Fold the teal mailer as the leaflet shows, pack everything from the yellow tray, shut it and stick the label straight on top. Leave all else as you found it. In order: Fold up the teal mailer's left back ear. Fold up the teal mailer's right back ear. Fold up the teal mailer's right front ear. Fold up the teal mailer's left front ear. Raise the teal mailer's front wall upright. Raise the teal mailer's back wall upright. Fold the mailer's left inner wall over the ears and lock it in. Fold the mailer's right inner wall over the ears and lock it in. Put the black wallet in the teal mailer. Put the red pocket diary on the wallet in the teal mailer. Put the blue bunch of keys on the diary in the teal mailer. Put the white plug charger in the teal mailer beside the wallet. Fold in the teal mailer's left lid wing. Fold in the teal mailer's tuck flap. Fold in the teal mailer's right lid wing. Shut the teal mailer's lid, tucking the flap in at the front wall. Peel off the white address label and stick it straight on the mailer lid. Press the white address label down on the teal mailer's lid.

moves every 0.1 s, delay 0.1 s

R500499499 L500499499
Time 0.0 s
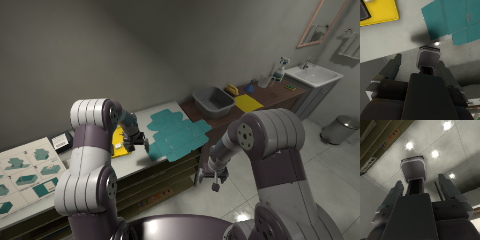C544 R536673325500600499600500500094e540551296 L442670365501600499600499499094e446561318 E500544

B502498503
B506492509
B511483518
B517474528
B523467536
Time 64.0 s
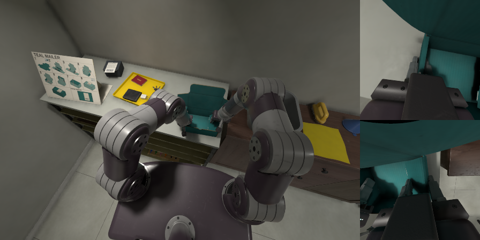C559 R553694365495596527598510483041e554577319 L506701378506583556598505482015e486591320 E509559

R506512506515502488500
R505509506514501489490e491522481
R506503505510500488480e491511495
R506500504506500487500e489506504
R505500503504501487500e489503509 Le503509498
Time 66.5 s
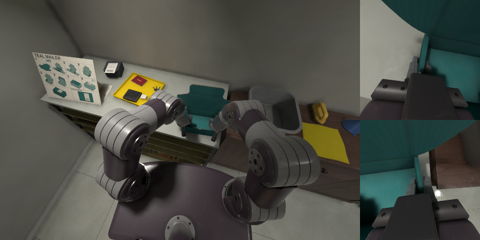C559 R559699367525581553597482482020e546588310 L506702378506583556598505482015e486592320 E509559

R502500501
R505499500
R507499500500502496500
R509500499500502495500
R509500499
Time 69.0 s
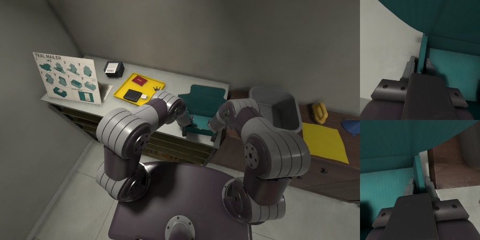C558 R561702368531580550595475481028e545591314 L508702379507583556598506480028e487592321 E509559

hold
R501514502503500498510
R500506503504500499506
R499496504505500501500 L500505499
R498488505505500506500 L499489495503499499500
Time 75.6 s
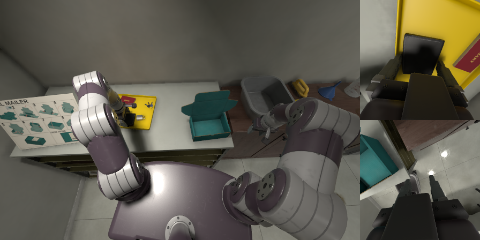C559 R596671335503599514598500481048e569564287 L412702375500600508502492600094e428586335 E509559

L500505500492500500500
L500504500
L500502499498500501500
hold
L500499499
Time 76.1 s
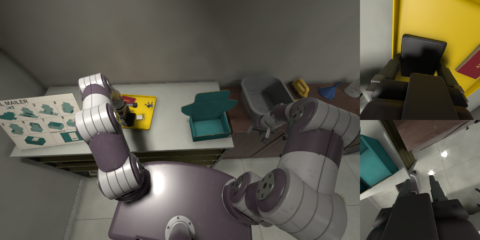C559 R596671335503599514598500481048e569564286 L412705376500600500502500600094e428591337 E509559

hold
hold
L500499499501500500492
hold
L500499499500500500500
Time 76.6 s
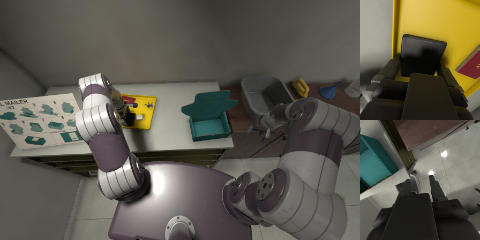C559 R596671335503599514598500481048e569564287 L412705376500600500502500600094e428591337 E509559

L501499499500500500492
hold
L500499499
hold
L500499499500500500492
hold
L500499499500500500492
hold
L501496499
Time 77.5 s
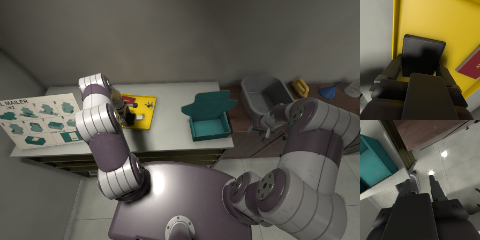C559 R596671335503599514598500481048e569564287 L412705376500600500502500600087e428591338 E509559

L506479497
L514462494500503500500
L534464487500511500500
L555476480499520500500
L565485477499525499500
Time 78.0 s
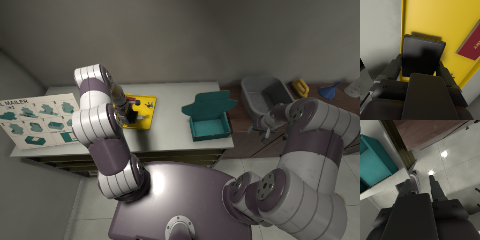C559 R596671335503599514598500481048e569564287 L422693372499600501513499599086e433579334 E509559

L567488476499526499500
L567489476499526499500
L567489475500525499500
L567489475500525499500
L567489475499526499500
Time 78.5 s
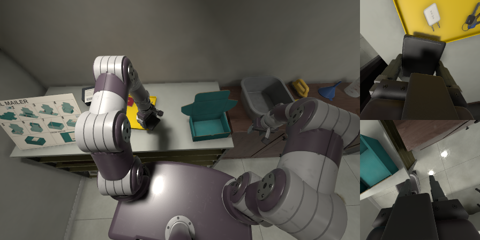C559 R596671335503599514598500481048e569564287 L457687360499600501557500582086e455567329 E509559

L567489475499526499500
L567489477499526499500
L568490482499526499500
L569492490499526498500
L570496500499525498500
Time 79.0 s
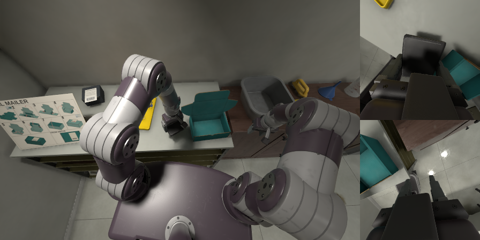C559 R596671335503599514598500481048e568564287 L489682350498600501586501551086e477562320 E509559

L570498509500524499500
L570499513500519499500
L570499513500513499500
L570500513500507498500
L567503513
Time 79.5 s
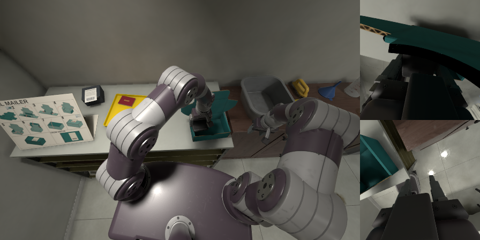C559 R596671335503599514598500481048e568564287 L530681354499600500599501515086e497570319 E509559

L556519511
L541538508
L522549504
L507548501
L501534499
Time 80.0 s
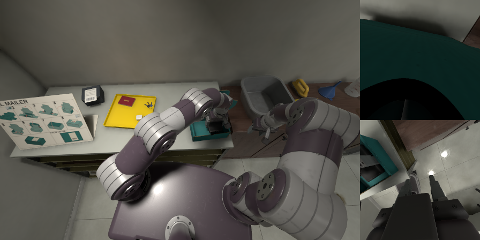C559 R596671335503599514598500481048e568564286 L551698359499600499599501514086e511594323 E509559

L500518499
L499506499
hold
hold
hold
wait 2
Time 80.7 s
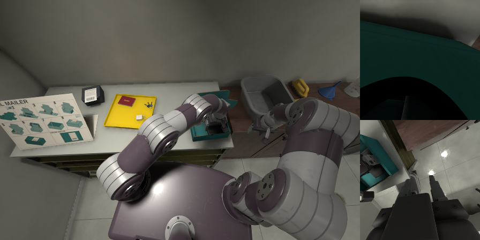C559 R596671335503599514598500481048e568564287 L552705359500600500599500514087e512602323 E509559

L498499499
hold
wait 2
L499498499500500500510
hold
hold
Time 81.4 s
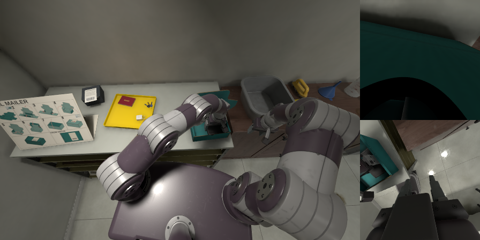C559 R596671335503599514598500481048e568564287 L551705359500600500599500514094e512602323 E509559

hold
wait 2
L499479499
L499457498
L496443497
L489442495
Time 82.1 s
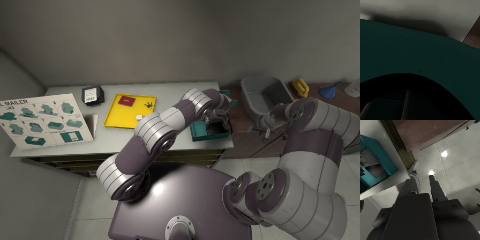C559 R596671335503599514598500481048e568564286 L552697358501600500599499514094e511594322 E509559

L469460492
L447483489
L435496487
L433500487500500501492
L433502486
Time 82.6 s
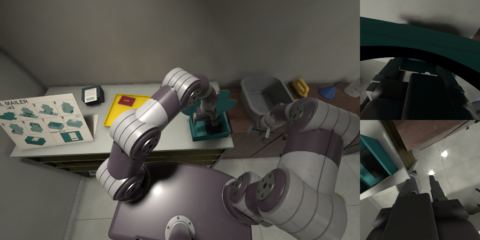C559 R596671335502599514598500481048e568564287 L529680354501600500599499514094e499571319 E509559

L434502486500498501500
L433502489501492502500
L434503494502486503500
L437504508502483503500
L441505524503482503500
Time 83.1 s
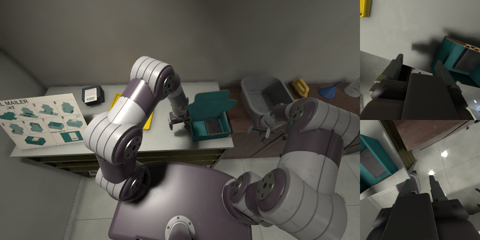C559 R596671335503599514598500481048e569564287 L495682351499600503596500528086e482562319 E509559

L443507534503483503500
L444507537503483503500
L445506538503482504500
L445505537504482504500
L444505537504483503500
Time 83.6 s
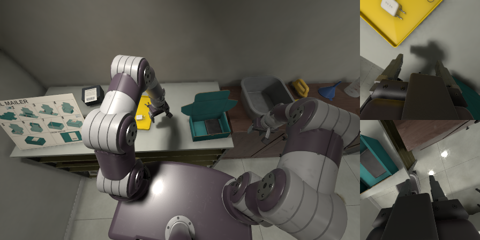C559 R596671335503599514598500481048e569564287 L466685369494600506582502557086e466567329 E509559

L444506538504483503500
L445506538504482503500
L445506538504482503500
L445505538504483503500
L445505538504483503500
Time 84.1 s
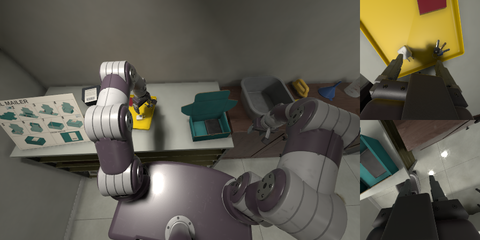C559 R596671335503599514598500481048e569564286 L438689390487599508560501580086e451578338 E509559

L445506537504483503500
L446506536504482504500
L450505534504482504500
L459504528504484503500
L476502516503490502500
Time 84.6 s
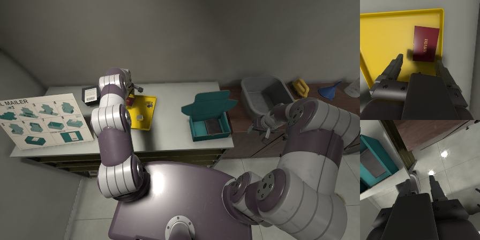C559 R596671335503599514598500481048e569564286 L411693409480598508532498595086e438598346 E509559

L491500505
hold
hold
hold
hold
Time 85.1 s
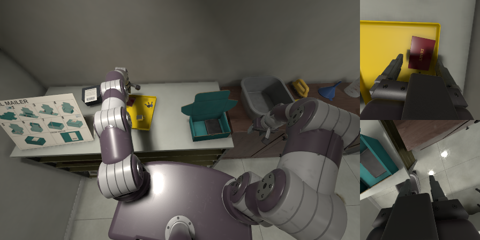C559 R596671335503599514598500481048e569564286 L407693412478597509526497596086e435606347 E509559

L501500499
hold
L501499498
hold
hold
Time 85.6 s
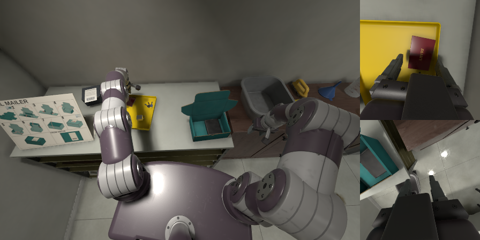C559 R596671335503599514598500481048e569564286 L407693412478597509526497596086e435606347 E509559

hold
L500508499
L500517500
L500519500
L500515500
L500513499
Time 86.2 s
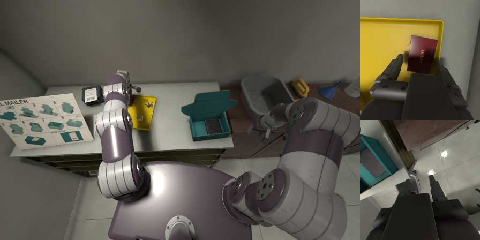C559 R596671335503599514598500481048e569564286 L407699412478597509526497596086e435612347 E509559

L500512499501500500500
L500509498
L500507497499500500492
hold
L500499499500500500492
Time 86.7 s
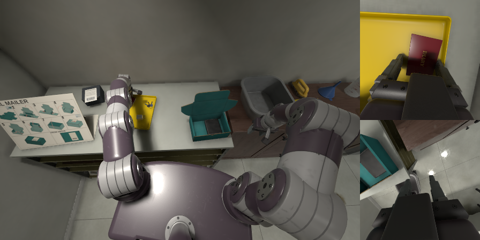C559 R596671335503599514598500481048e569564287 L407705413478597510526496596086e435617347 E509559

L501498498500500500492
L501498498500500500492
hold
L500499499500500500492
hold
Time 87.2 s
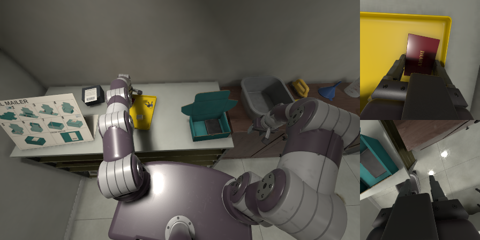C559 R596671335503599514598500481048e569564286 L407705412478597509526497596073e435617347 E509559

L500498499
hold
hold
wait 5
L504479495
L511463490501501500500
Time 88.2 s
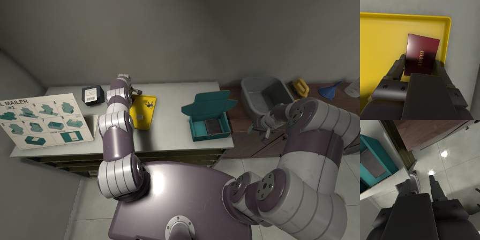C559 R596671335503599514598500481048e569564286 L407704412478597509526497597073e435617347 E509559

L528465478500507500500
L544478466499513500500
L552486460499516499500
L554490459499517499500
L554492459499518499500
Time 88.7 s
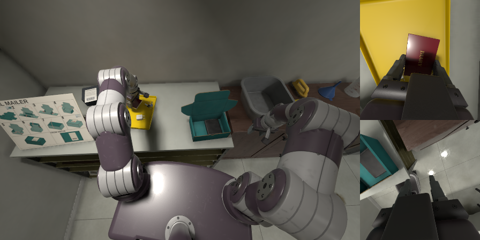C559 R596671335503599514598500481048e569564287 L423691400480597514541496591073e443588342 E509559

L553493458499518499500
L553493458499518500500
L553492459499518500500
L553492459498518499500
L553492458498519499500
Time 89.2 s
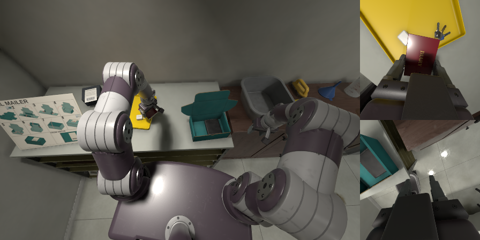C559 R596671335503599514598500481048e569564287 L453686377485597520571496571073e458572330 E509559

L553493458499519499500
L553493459500518499500
L553493459499518499500
L553493460499519499500
L556494468499519499500
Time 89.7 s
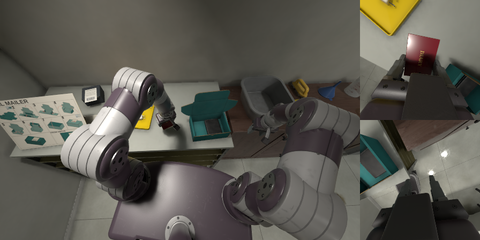C559 R596671335503599514598500481048e569564287 L481682356492597523590497543073e471565314 E509559

L560496478499518499500
L563498493499517499500
L564499505499515499500
L565500511500509499500
L565500512
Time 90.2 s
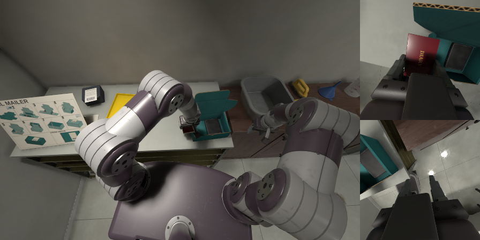C559 R596671335503599514598500481048e568564287 L514681351499597523599497515073e487565309 E509559

L565499512500501499500
L564501511
L559511510
L549523509
L530536506
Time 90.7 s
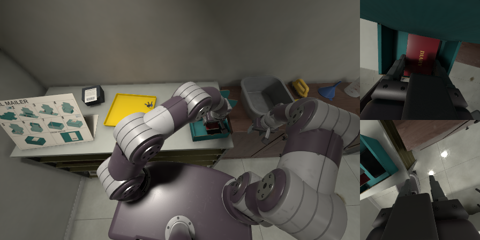C559 R596671335503599514598500481048e568564287 L547685357499597523599498514073e506577313 E509559

L511542502
L501532499
L499516499
L499505499
L499501499
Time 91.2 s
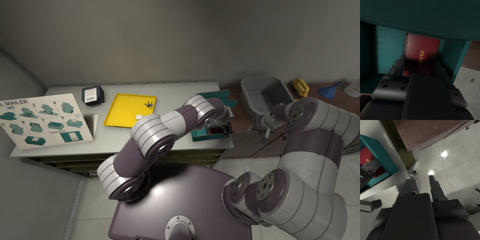C559 R596671335503599514598500481048e568564286 L552700358500597523599497514073e512593315 E509559

hold
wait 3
L498499499
L498499500
L498499500
hold
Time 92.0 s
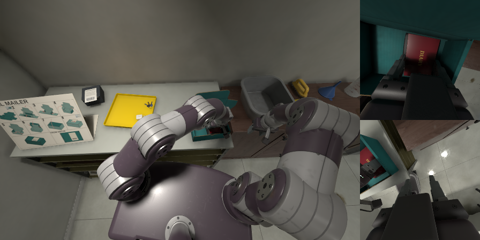C559 R596671335503599514598500481048e568564287 L552700358500597523599496514073e512594315 E509559

hold
L499499499500500500510
L499499499500500500509
hold
hold
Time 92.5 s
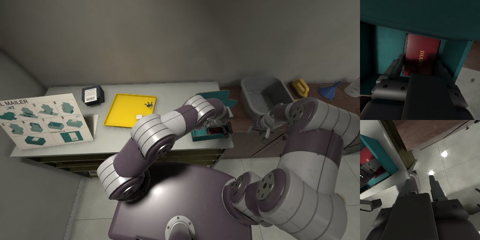C559 R596671335503599514598500481048e568564287 L551700358500597523599497514082e512594315 E509559

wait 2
L499478499
L497458498
L487450495
L473455493
L455473491
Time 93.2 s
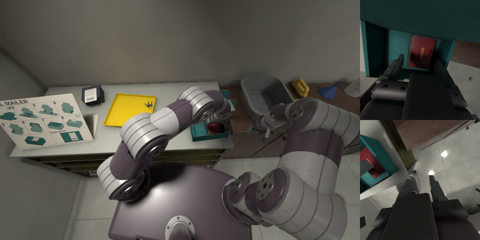C559 R596671335502599514598500481048e568564287 L548684357501597523599496514082e509582313 E509559

L440492489500500501474
L433501487
L433502487499500501500
L433502486497500501500
L433502488496499501500
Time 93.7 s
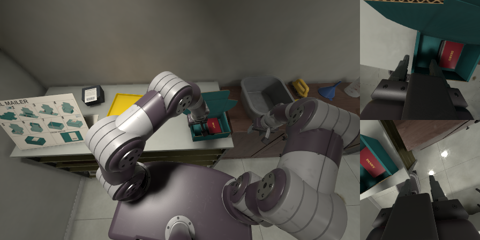C559 R596671335502599514598500481048e568564287 L521681353501597523599496513056e492567310 E509559

L435504498495499500500
L438506511495499501500
L444508527495499501500
L450509541496499501500
L453510547496499501500
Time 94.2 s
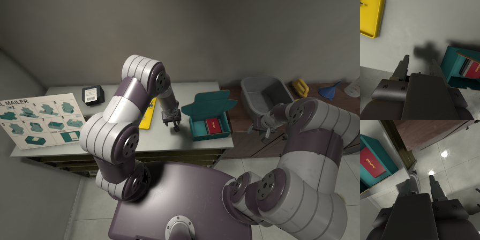C559 R596671335503599514598500481048e569564287 L486684358501599514599497515056e476562321 E509559

L453510549496499501500
L453510548496499501500
L453510548496500501500
L453510548497500501500
L454510547497499501500
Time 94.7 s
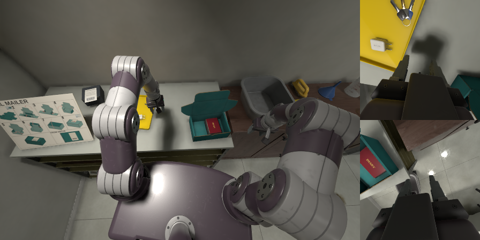C559 R596671335503599514598500481048e569564287 L462690384501600505599498516056e461574339 E509559

L458509543497499501500
L465508536497499501500
L479504521
hold
L499498500
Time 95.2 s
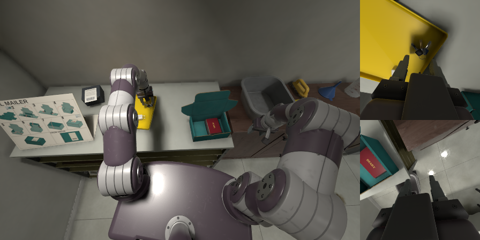C559 R596671335503599514598500481048e569564286 L446694401501600500599499517056e450592347 E509559

hold
L500499499500500500500
hold
L493505500500492500508
L481514499500477500500
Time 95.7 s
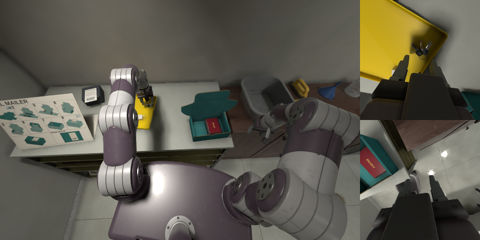C559 R596671335503599514598500481048e569564286 L446694402500600500598500518056e450592348 E509559

L478519497500474500500
L484519496500486500500
L491516496
L497511498
L498506498
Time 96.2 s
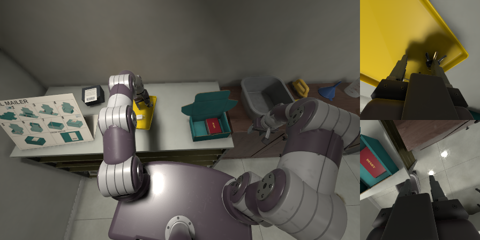C559 R596671335503599514598500481048e569564286 L438704401500600499590500544064e445600348 E509559

L494502497
L490502495
L489502495
L492498496
L496492497
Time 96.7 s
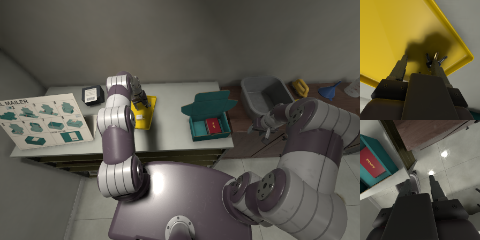C559 R596671335503599514598500481048e569564287 L434704400501600500590499544064e442601348 E509559

L508486503
L527484512
L530488513
L517495506
L504498501
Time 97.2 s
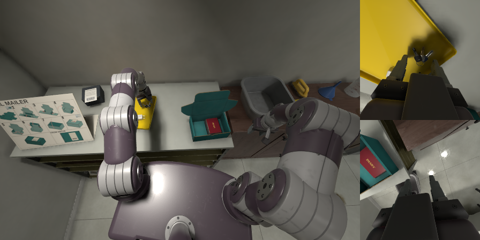C559 R596671335503599514598500481048e569564286 L442699404500600500590500544064e447599349 E509559

hold
hold
L499509498
L499519498
L499519498
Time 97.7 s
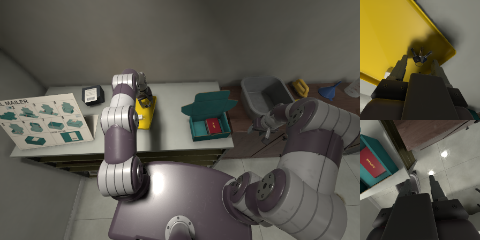C559 R596671335503599514598500481048e569564287 L442702404500600499590500544064e448600349 E509559

L500511499
L500504499
hold
hold
L500501498500500500496
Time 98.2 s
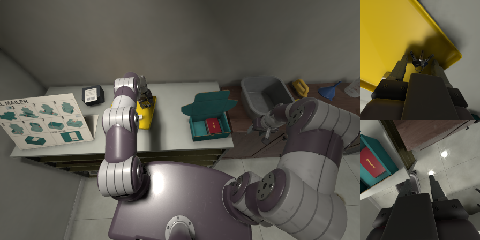C559 R596671335503599514598500481048e569564287 L442706404500600500590500544064e447605350 E509559

hold
L500501498500500500496
hold
L500501498500500500496
hold
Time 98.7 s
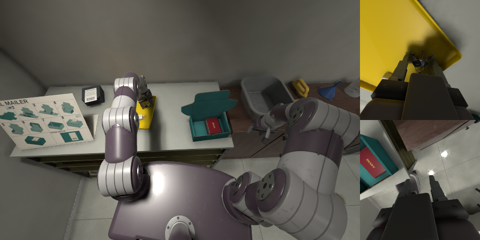C559 R596671335503599514598500481048e569564287 L442706404500600500590500544058e447604350 E509559

L500501499500500500496
hold
L500501499500500500496
hold
L500501499500500500496
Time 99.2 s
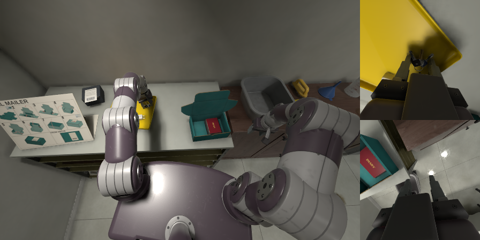C559 R596671335503599514598500481048e569564287 L442706404501600500590500543047e447605350 E509559

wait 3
L502480496
L508462490
L523460474500503500500
L537472457500505500500
L545481449499506500500
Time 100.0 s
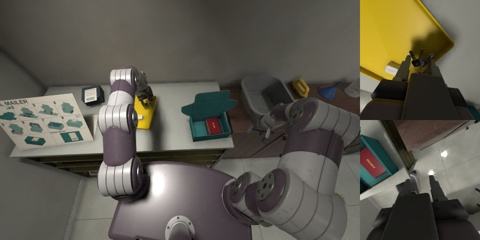C559 R596671335503599514598500481048e569564286 L445697401500600501590499543047e450590346 E509559

L547485447499506500500
L547487447499507499500
L546487447499507499500
L547487446499506499500
L547488446499506499500
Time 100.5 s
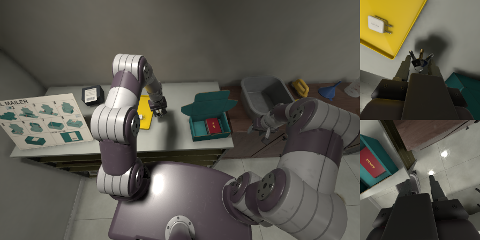C559 R596671335503599514598500481048e569564287 L471687372500600501595500531047e465569335 E509559

L549488450499506499500
L553489457499506499500
L560493475499507499500
L565496494498507499500
L569498507499505499500
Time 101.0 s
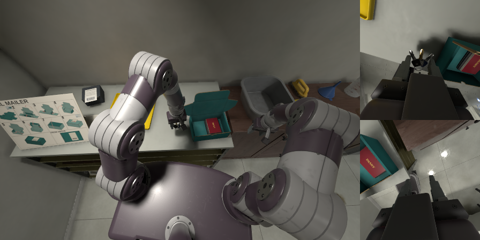C559 R596671335503599514598500481048e569564287 L495682351499600501598500522047e483561322 E509559

L570499512500504499500
L569499513
L569500513
L566507512
L559517511
